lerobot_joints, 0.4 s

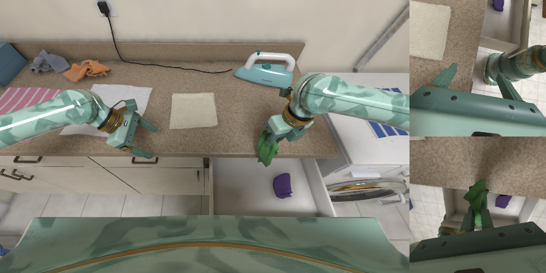R joints 71 57 -84 121 105 -95 75, 367 -216 1006, -1 12 -99, 30 -95 -12, 14. L joints 54 62 -72 116 109 -66 -30, 373 177 997, 0 -57 -82, -100 1 -1, 89. Torso joints 439. Base. Head 0 58. Camera 105 0 1461, 53 0 -85, 0 -100 0
{"right_j1.pos": 70.6, "right_j2.pos": 56.9, "right_j3.pos": -84.4, "right_j4.pos": 121.2, "right_j5.pos": 104.7, "right_j6.pos": -94.5, "right_j7.pos": 75.0, "right_grip.pos": 13, "left_j1.pos": 54.2, "left_j2.pos": 62.0, "left_j3.pos": -72.3, "left_j4.pos": 115.7, "left_j5.pos": 109.3, "left_j6.pos": -65.6, "left_j7.pos": -29.5, "left_grip.pos": 81, "t1.pos": 438.5, "forward.pos": 0.0, "left.pos": 0.0, "turn_left.pos": 0.0, "pan.pos": 0.0, "tilt.pos": 58.1}

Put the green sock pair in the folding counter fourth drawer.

{"right_j1.pos": 64.4, "right_j2.pos": 61.9, "right_j3.pos": -83.2, "right_j4.pos": 128.3, "right_j5.pos": 99.8, "right_j6.pos": -83.6, "right_j7.pos": 81.1, "right_grip.pos": 11, "left_j1.pos": 54.2, "left_j2.pos": 62.0, "left_j3.pos": -72.3, "left_j4.pos": 115.7, "left_j5.pos": 109.2, "left_j6.pos": -65.6, "left_j7.pos": -29.5, "left_grip.pos": 81, "t1.pos": 438.5, "forward.pos": -0.1, "left.pos": 0.0, "turn_left.pos": 0.0, "pan.pos": -0.1, "tilt.pos": 58.0}
